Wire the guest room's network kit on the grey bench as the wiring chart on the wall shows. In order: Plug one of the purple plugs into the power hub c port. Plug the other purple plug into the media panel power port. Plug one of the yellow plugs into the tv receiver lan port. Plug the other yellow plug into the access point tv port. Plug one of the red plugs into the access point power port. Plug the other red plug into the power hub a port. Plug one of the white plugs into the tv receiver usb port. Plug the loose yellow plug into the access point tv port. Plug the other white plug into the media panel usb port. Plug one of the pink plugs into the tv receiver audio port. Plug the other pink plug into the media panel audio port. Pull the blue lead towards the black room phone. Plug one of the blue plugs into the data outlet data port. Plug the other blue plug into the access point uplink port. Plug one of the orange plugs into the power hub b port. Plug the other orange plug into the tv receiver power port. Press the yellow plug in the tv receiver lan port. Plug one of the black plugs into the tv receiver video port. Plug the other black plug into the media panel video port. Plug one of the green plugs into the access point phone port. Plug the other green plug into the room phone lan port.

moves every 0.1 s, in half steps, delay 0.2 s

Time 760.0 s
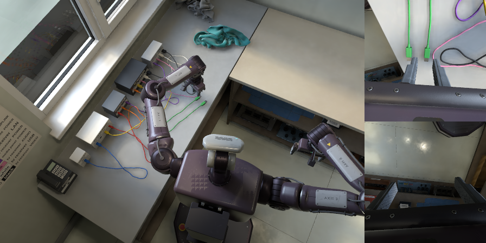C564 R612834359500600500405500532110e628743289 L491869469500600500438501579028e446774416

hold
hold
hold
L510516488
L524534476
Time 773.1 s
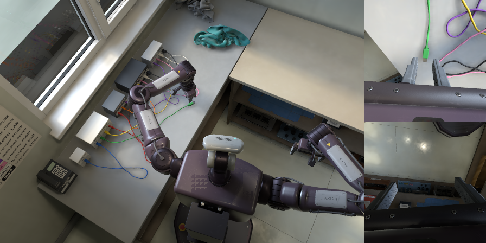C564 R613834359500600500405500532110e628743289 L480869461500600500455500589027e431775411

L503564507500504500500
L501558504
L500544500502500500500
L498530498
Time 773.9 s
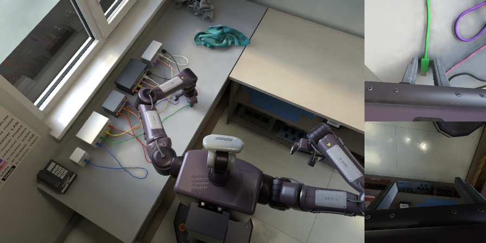C564 R613834359500600500405500532110e628743289 L481888463500600500457500590027e437785414

L500498498500500500473
hold
hold
hold
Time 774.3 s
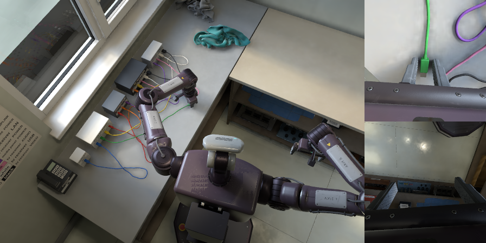C564 R613834359500600500405500532110e628744289 L481889463499600500457499590027e437785414

hold
hold
hold
hold
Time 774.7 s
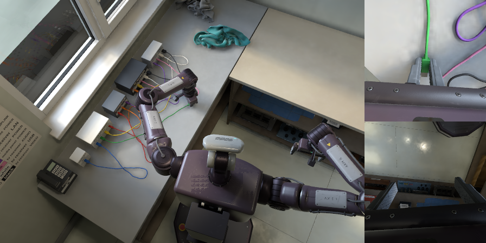C564 R613834359500600500405500532110e628743289 L481889463500600500457500590014e437785414

L498478498
L495454495e490476496
L477434478500490500500e464462488
L454430458500480500500
L431450442500472500500
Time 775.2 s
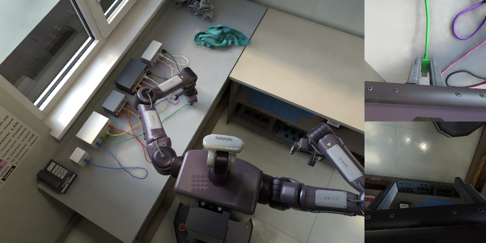C564 R613834359500600500405500532110e628743289 L481884463500600501457499590014e435783413

L416476429498466500500
L411486424498464500500
L411486424500464500500
L412486422500462500500
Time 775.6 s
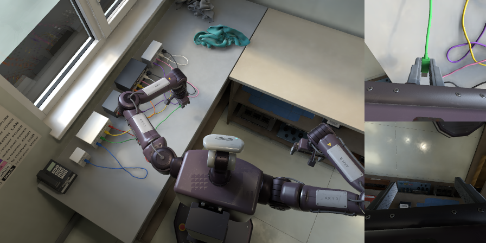C564 R613834359500600500405500532110e628743289 L467873451499600501439499579014e417778404

L412488422498462500500
L411490424498464500500
L409490426500464500500
L409490426500462500500
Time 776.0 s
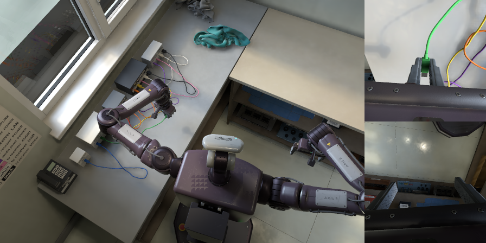C564 R612834359500600500405500532110e628743289 L447870435500600501419499559014e397780385

L411494426500464500500
L411496426498464500500
Re499500504 L409496428498464500500e485492394
Re500500500 L406496430500464500500e494464400
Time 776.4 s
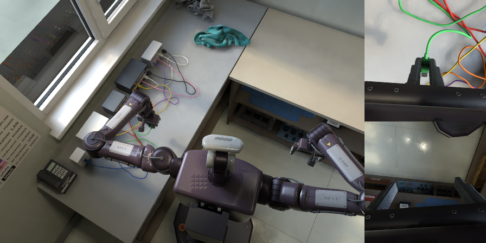C564 R612834359500600500405500532110e628743289 L427869419500600501406500534014e386784360

L406498430500464502500e503442411
L406498430500464502500e511432423
L406498430500464500500e516444426
L408498430502464500500
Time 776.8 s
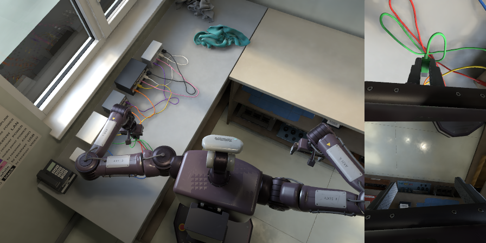C564 R612834359500600500405500532110e628743289 L406868403500600500400500506014e384777337

L409500428502462500500
L411502424500462500500
L414504423500464500500
L414504421500462502500e520496453
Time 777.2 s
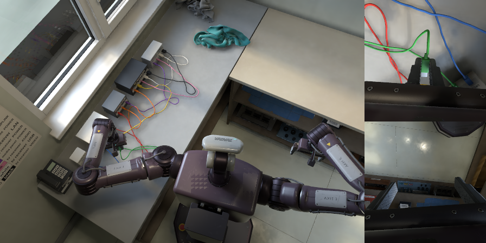C564 R612834359500600500405500532110e628743290 L385868388500600501403500477014e388768321

L414504419500462502500e516506462
L416504417500462500500
L416506417502462500500
L418506417502462502500
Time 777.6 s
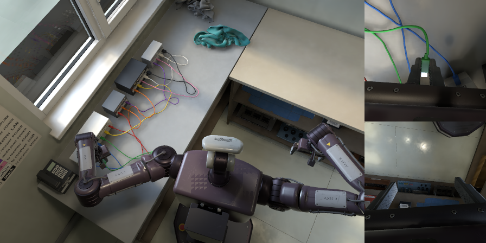C564 R612834359500600500405500532110e628743290 L365869372499600501413500450014e392767311

L421506416500462502500
L419506416500462502500
L420510422502464502500
L428526447500472500500
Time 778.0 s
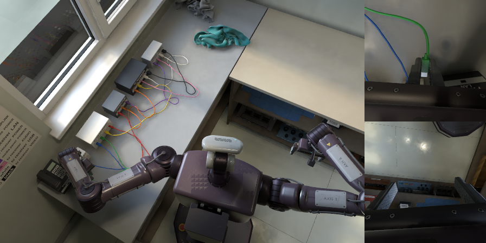C564 R612834359500600500405500532110e628743290 L346871353499600501432500427014e394768307

L439538476500482500500
L455538501500492502500
L472530510
L489514506
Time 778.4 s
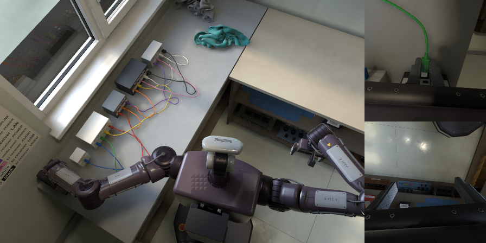C564 R612834359500600500405500532110e628743290 L330877342499600502449501414014e391774312

L500502500
R503500496 L502498498
hold
hold
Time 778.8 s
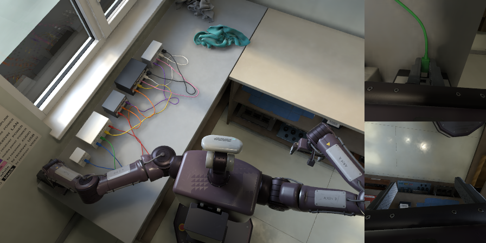C564 R612834359500600500405500532110e628743290 L326881343498600501450500413014e389777316

hold
hold
L504498499
hold
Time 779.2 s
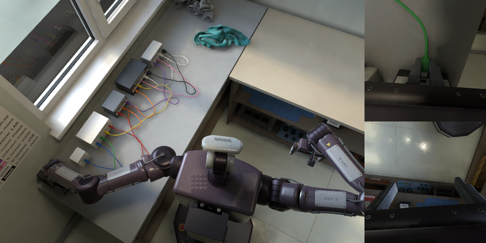C564 R612834359500600500405500532110e628743290 L326881343498600501450500414014e389777316

L502498498
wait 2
L500498500
L495498503
L493496505
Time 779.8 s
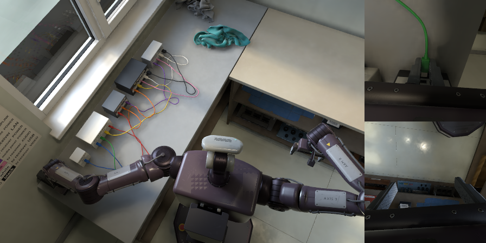C564 R612834359500600500405500532110e628743290 L326881343498600501450500414014e389777316

L493496505
L491496505
L491498505
L491498505
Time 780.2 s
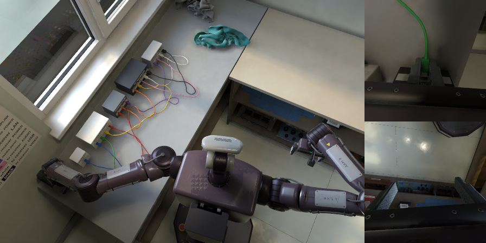C564 R612834359500600500405500532110e628743290 L324881345498600501450500414014e388778318

L491498505502500502500
L489500504
L489500506
L487500508501500504500
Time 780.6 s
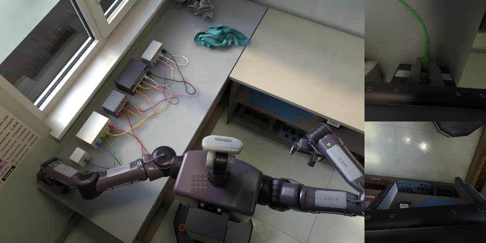C564 R612834359500600500405500532110e628743290 L323881345498600502450500413014e387778321

L484500510
L482500511503500505500
L480500511
L489500506
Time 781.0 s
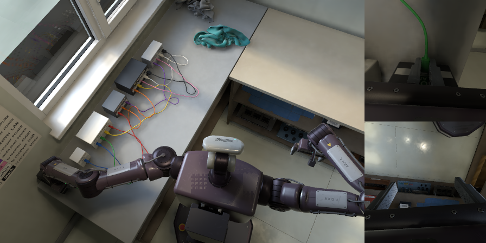C564 R613834359500600500405500532110e628743290 L322881346498600501450500413014e387779322

L495500503502500502500
L500500500
L504500499500500500500
L507498497
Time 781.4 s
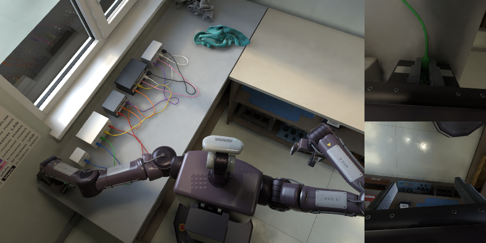C564 R613834359500600500405500532110e628743290 L321881347497600502450500413014e387779323

hold
hold
L507498497500500498510
L506498499500500498509
hold
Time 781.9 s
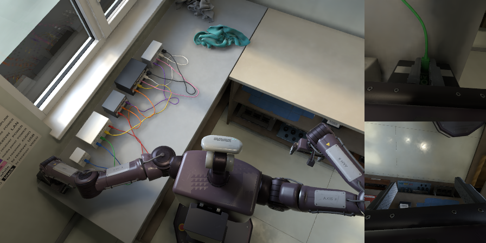C564 R612834359500600500405500532110e628743290 L321881347497600502450500413014e387779322

hold
hold
hold
L500500498
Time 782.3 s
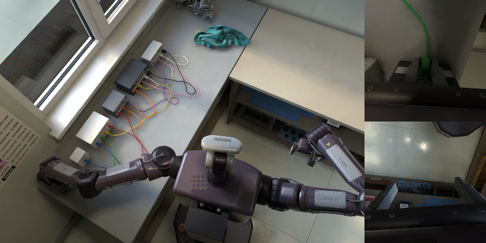C564 R612834359500600500405500532110e628743290 L321881347498600502450500413023e387779322

hold
hold
hold
hold
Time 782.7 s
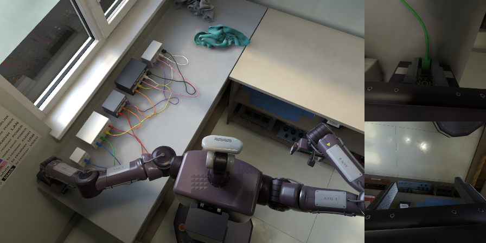C564 R612834359500600500405500532110e628743290 L321881346498600502450501413023e387779322

hold
hold
L501498496
hold
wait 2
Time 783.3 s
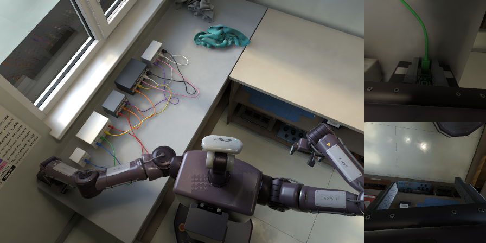C564 R612834359500600500405500532110e628743290 L321881346498600502450501413023e387779322

L502478498
L509458497500500500505
L536446494
L560438490500500500512
L579434489
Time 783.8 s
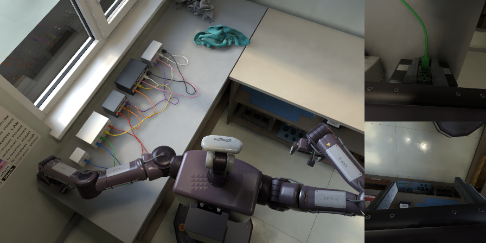C564 R612834359500600500405500532110e628743290 L322876346498600502450500413023e387776320

L585440490498500498512
L564458492e532456465
L537476498e522430504
L527482498e519392542
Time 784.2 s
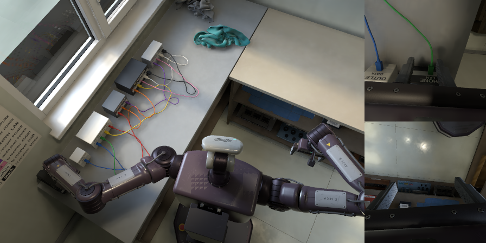C564 R612834359500600500405500532110e628743290 L338863344498600501450500413042e396766304

L529482497e524382565
L533482495e526396575
L533482495500500498506e525414579
L536476494e530422590
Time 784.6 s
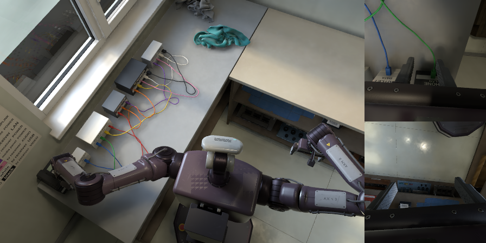C564 R612834359500600500405500532110e628743290 L345858343498600500450499413042e401745312

L542474493e537428609
L548470494e541442618
L547468496e538460614
L541472495e532478599
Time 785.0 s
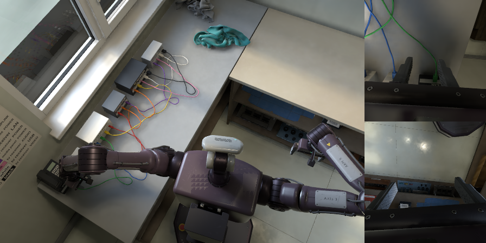C564 R612834359500600500405500532110e628743290 L353853342499600500450499413048e408727332

L533478495502500498500e524492577
L517488497e512500540
L503496496500502498503
hold
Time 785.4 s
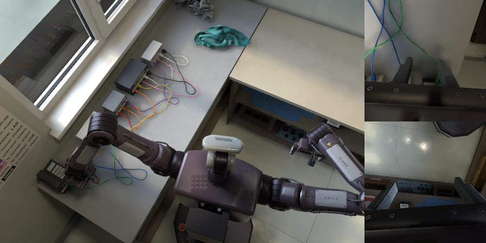C564 R613834359500600500405500532110e628743290 L362848341499600500451499413048e416721354

hold
L500500500
hold
hold
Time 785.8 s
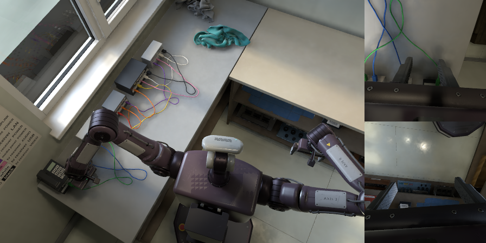C564 R612834359500600500405500532110e628743289 L363847341500600500450500413048e416722356

hold
hold
hold
hold
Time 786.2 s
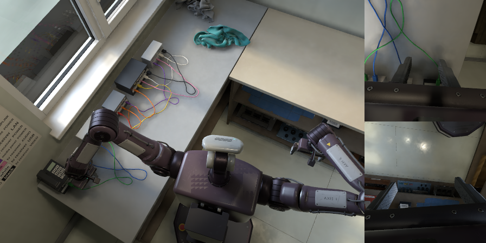C564 R612834359500600500405500532110e628743290 L363847341500600500450500414051e416722356

hold
hold
hold
hold
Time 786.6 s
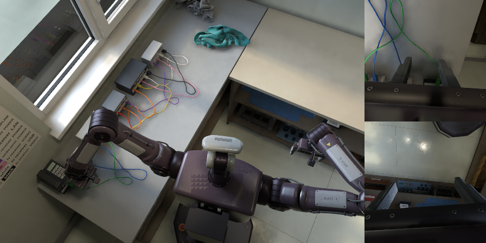C564 R612834359500600500405500532110e628743290 L363847341500600500450500414051e416722356

hold
hold
hold
hold
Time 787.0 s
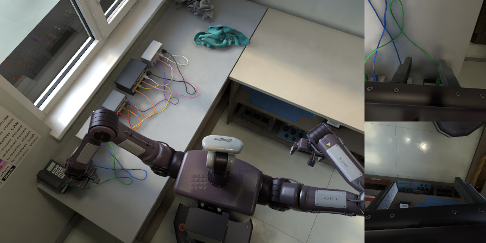C564 R612834359500600500405500532110e628743290 L363847341500600500450500414051e416722356

done
